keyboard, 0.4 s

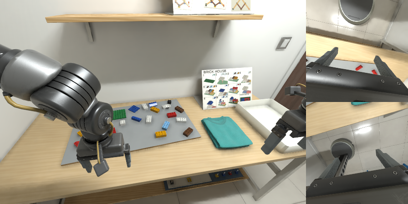R 374 322 229, 0 100 0, 99 0 14, 110. L -138 407 222, 0 100 0, -99 0 -14, 110. Base. Head -8 36. Camera 659, 0 59 81, 100 0 0

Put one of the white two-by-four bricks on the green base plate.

R> d1 s1 B -18 2 -13.1
